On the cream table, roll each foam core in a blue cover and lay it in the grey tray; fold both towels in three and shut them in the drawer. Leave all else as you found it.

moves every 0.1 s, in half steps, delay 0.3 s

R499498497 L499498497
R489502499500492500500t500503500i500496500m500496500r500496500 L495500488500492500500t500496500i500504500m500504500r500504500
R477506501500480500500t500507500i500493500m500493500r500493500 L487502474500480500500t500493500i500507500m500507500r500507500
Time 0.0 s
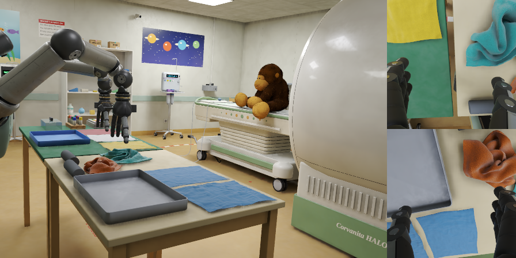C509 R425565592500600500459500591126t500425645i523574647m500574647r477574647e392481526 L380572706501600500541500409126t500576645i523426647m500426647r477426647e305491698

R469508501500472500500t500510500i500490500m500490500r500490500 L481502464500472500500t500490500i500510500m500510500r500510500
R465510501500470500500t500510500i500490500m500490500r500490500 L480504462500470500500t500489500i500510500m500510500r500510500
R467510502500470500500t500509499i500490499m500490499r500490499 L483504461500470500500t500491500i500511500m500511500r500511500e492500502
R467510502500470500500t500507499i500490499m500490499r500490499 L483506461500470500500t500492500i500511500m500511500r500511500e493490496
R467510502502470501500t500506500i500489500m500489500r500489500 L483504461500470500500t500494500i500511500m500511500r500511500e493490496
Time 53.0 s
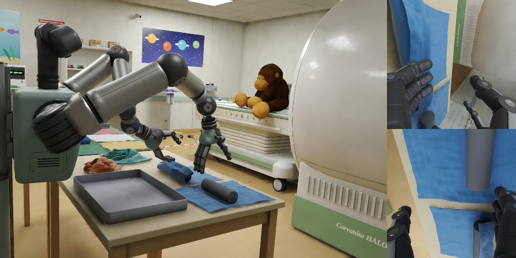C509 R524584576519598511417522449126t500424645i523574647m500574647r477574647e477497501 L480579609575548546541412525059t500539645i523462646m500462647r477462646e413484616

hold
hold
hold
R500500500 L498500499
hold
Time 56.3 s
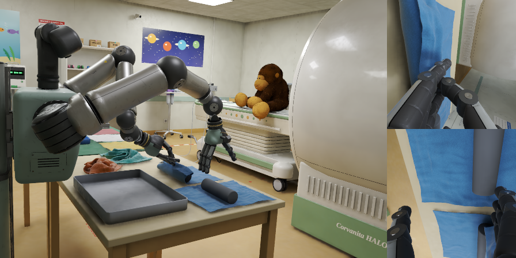C509 R526584576518598511417521449126t500424645i523574647m500574647r477574647e476499504 L479585607575547546540412524000t500480640i523491655m500467658r477490655e421485604

L516496509503500495500t500483488m500513499
L516498509504500493500t500482488m500518499
L516500509503500495500m500522498
L516498509503500495500m500525498
L515498511503500495500t500482487m500528497
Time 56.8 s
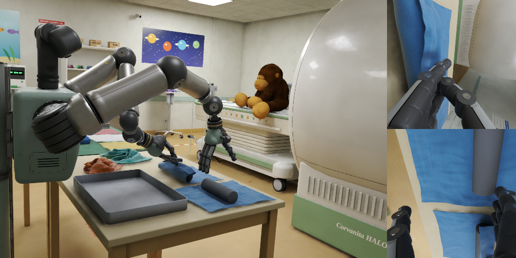C509 R526584576518598511417521449126t500424645i523574647m500574647r477574647e476499504 L482585609577544547537410523000t500480642i523491655m500467658r477490655e422486605

L516500509503500495500t500483488m500523498
L516500509504500493500t500482487m500516499
L516502509506500494500t500483488m500515499e512520511
L516502509505500496500t500485490m500516499
L513504510503500495500t500486490
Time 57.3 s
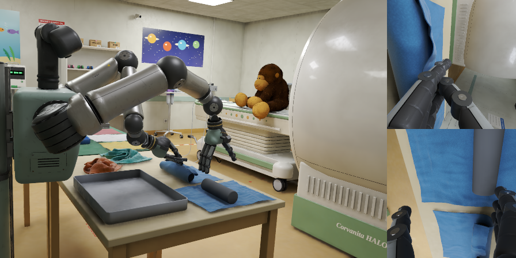C509 R526584576518598511417521449126t500424645i523574647m500574647r477574647e476499504 L487585612579539548533408520000t500479643i523491655m500467658r477490655e424489606

L506502506m500519499
L500500500t500487491
L499496497m500520499
Lt500488492
Lt500489493
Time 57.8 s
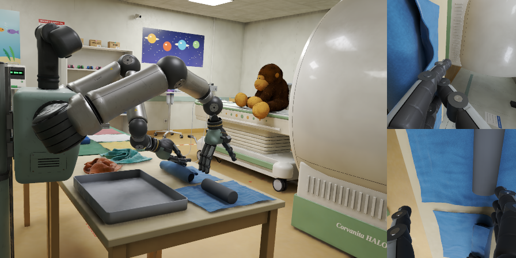C509 R526584576518598511417521449126t500424645i523574647m500574647r477574647e476499504 L491586615580535549530406518000t500476641i523491655m500464658r477490655e426493607

hold
L497500498
L495504497
L499508497
L507506504m500521499
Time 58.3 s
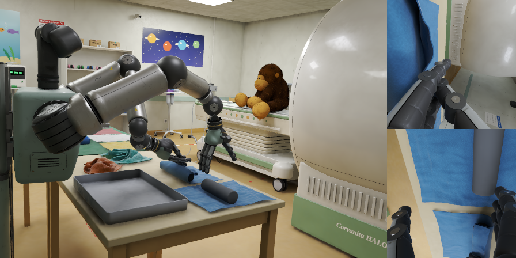C509 R526584576518598511417521449126t500424645i523574647m500574647r477574647e476499504 L491586615580534549529406518000t500475641i523491655m500463658r477490655e426493607

L514506508m500524498
L517506510m500527498e493512528
L517506510m500529497e492516535
L516506509m500532496e491518536
L516504509m500533495e490518534
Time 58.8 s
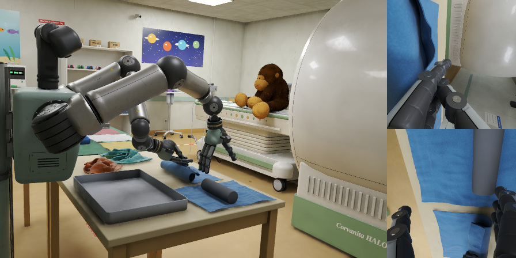C509 R526584576518598511417521449126t500424645i523574647m500574647r477574647e476499504 L493587616580534549529406518000t500477642i523491655m500466658r477490655e426494609

L516502509m500536494e490516531
L517502510m500538493e489514528
L517504510m500540492e490514526
L517502510m500543490e491514525
L516502509m500545489e492514523
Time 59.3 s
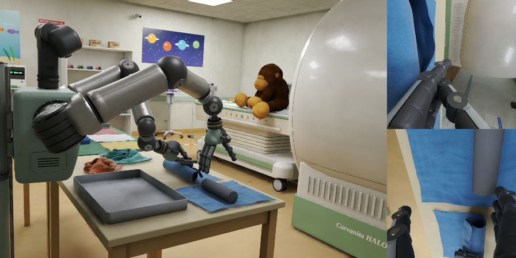C509 R526584576518598511417521449126t500424645i523574647m500574647r477574647e476498504 L499589619580534549529406518000t500478642i523491655m500468658r477490655e424498617

L516502509m500538493e493516521
L517502510m500522497e492514518
L514502508m500525497e495510513
Lm500528496e499506506
Lm500532495
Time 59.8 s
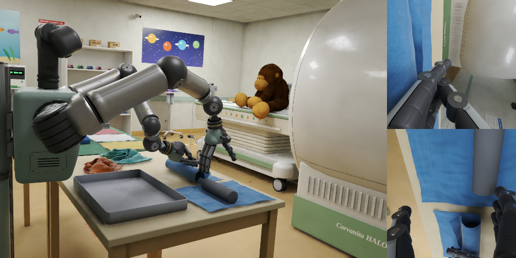C509 R526584576518598511417521449126t500424645i523574647m500574647r477574647e476498504 L504590623580534549529406518000t500479643i523491655m500469658r477490655e421501624

Lm500534495
Lm500537493
L493498496m500539493
L487496490m500542491e500512509
L480494487m500544490e497520517
L478494486m500539492e498520515
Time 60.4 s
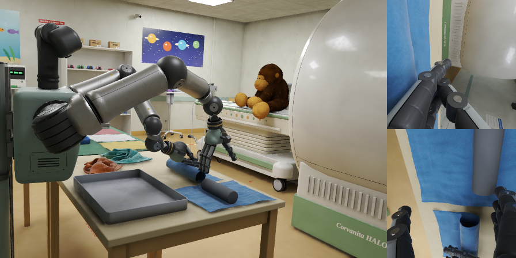C509 R526584576518598511417521449126t500424645i523574647m500574647r477574647e476498504 L505590623580535549529406518000t500478642i523491655m500468658r477490655e420502626

L478494486m500541491e499516511
L479494484m500524497
L478494486m500519498
L478494486m500521498
L478494486m500525497
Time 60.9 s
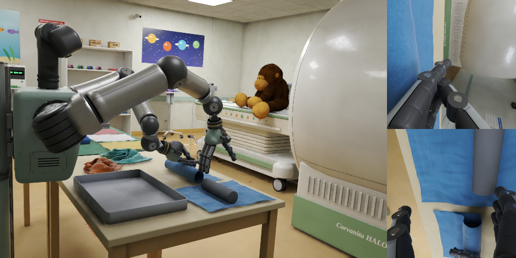C509 R526584576518598511417521449126t500424645i523574647m500574647r477574647e476498504 L501589621580535549529406518000t500479643i523491655m500469658r477490655e419506629

L479496484m500528496e516498479
L478496486m500532495e518490471
L478494486m500534494e518486469
L479494484m500536494e519486465
L479496484m500538493e521478454
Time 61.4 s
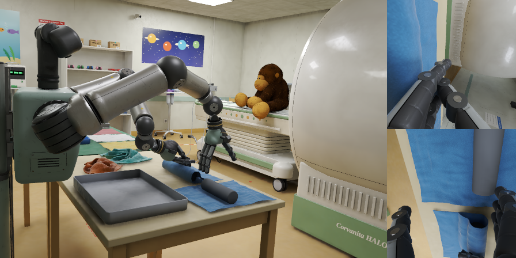C509 R526584576518598511417521449126t500424645i523574647m500574647r477574647e476499504 L495588617580535549529406518000t500478642i523491655m500468658r477490655e422506627

L478494486m500541491e519472446
L478494486m500543490e518470439
L484494489m500529496e514476450
L490496494m500518498e505490478
Lm500516499
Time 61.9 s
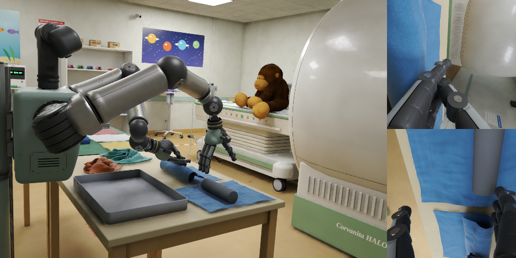C509 R526584576518598511417521449126t500424645i523574647m500574647r477574647e476499504 L490587614580535549529406518000t500479643i523491655m500469658r477490655e426500616

L498500499m500516499
Lm500519499
Lm500522498
R485494506501500498500t500504500i500496500m500497500r500496500 L497488501498500503500m500525498e479478513
R458486518502500497500t500507500i500493500m500493500r500493500 L497462501492498514500m500527497e433444547
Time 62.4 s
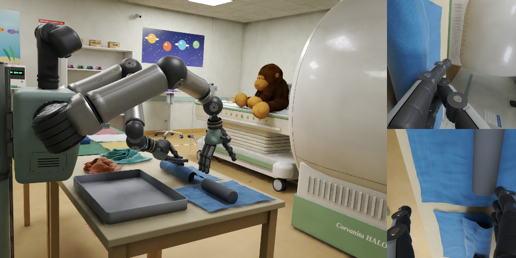C509 R526584576518598511417521449126t500424645i523574647m500574647r477574647e476499504 L488586613580534549529406518000t500478642i523491655m500466658r477490655e428497609

R441482529503500495500t500510500i500491500m500490500r500491500 L497450498487500523500m500525497e404442577
R441484529503500495500t500510500i500490500m500490500r500490500 L495464497485502523500m500519499e412472584
R449490526503500495500t500509500i500490500m500490500r500490500 L497484501485502523500m500517499e433500575
R454494525t500507499i500489499m500490499r500489499 L501494503484500525500t500488491m500516499e445518570
R457494524504500497500t500506499i500489499m500489499r500490499 L497496505484500525500t500488490m500515500
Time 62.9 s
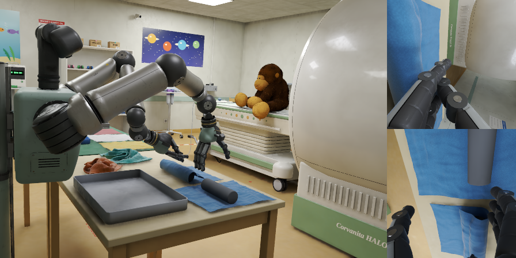C509 R519582580520597512417523449119t500431646i523567647m500567647r477567647e475496504 L488581613576544548538410523000t500478642i523491655m500467658r477490655e416488617

R458494522t500506500i500489500m500489500r500489500 L491496509485500523500t500488489m500516500
R459492521502500497500t500507499i500490500m500489500r500490500 L487494511485500523500t500487488
R462494520502500497500t500508499i500494500m500494500r500494500 L485496515485500526500t500487487m500513500
R464496519502500497500t500509500i500495500m500495500r500495500 L484496516486500524500t500486487m500512500
R468496516502500497500t500509500 L483496518485500523500t500486486
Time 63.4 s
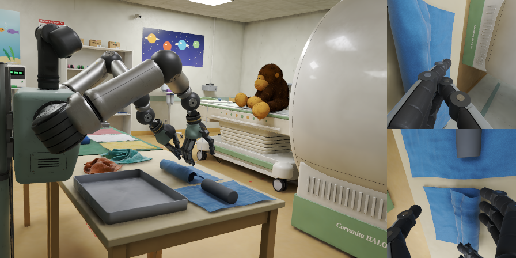C509 R507580588523596514418527450092t500442645i523551646m500551646r477551646e472494506 L486579614564567539557425535000t500480643i523491655m500467658r477490655e402489632

R471496516504500497500t500501500i500497500m500497500r500497500 L481498522485500523500t500483484m500511500
R473496515504500497500i500499500m500499500r500499500 L479496525484500525500t500485486
R480498512502500497500t500501500 L476496526485500526500t500488489
R485498510502500497500t500501500 L475496525486500524500t500487487m500511500
R489498508502500497500t500507500i500497500m500497500r500497500 L479498521489500519500t500487487
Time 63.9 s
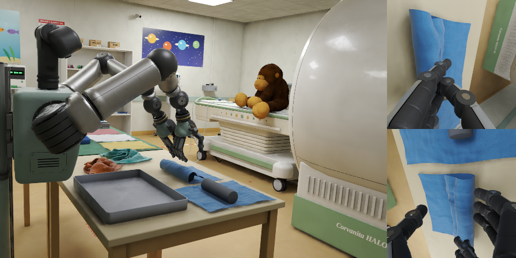C509 R498579594527595516419531450074t500451645i523543647m500543646r477543647e469493510 L482579620546584528572446544000t500479641i523491655m500467658r477490655e393490639

Rt500502500i500501500m500500501r500500501 L490498510494500510500t500486487
Ri500500501r500499500 Lm500509500
Rt500502500i500501500m500501500r500501500 Lt500487489
Lt500488489m500508499
hold
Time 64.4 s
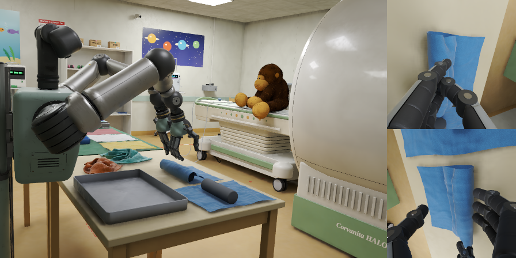C509 R494579597529594517420534451070t500454645i523542646m500542647r477542647e467493512 L476579626529594518580466549000t500480640i523491655m500467658r477490655e390492641

Rt500501500 Lm500508499
R497496496 Lt500487489m500507499
L497496496t500487489m500509498
Lt500486489m500507498
Lt500487490
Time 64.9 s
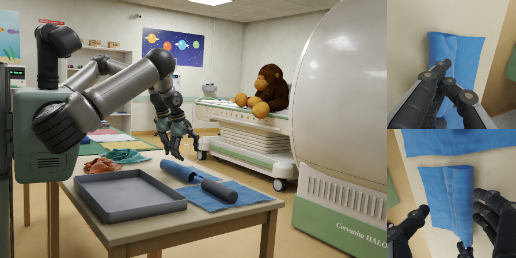C509 R494579597529594518420534451070t500455645i523543647m500542647r477543647e467493512 L476579626529594518580466549000t500482641i523491655m500467658r477490655e390492641

Lt500487489m500509498
Lt500491492m500511498
Lt500501499i500492501m500501500r500492501
Lt500529514i500475502m500484500r500471502
Lt500563519i500454498m500464495r500450497
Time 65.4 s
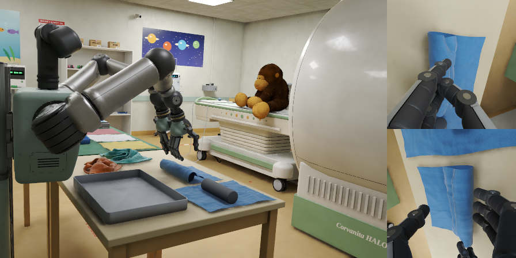C509 R494579596529594518420534451070t500455645i523543647m500542647r477543647e467493512 L476578625529594518580466549000t500476637i523491655m500468656r477490655e390492641

Lt500592506i500446491m500463492r500452493
Lt500582494i500461491m500469490r500461489
Lt500554489
Li500488495m500492496r500487495
Lt500510496
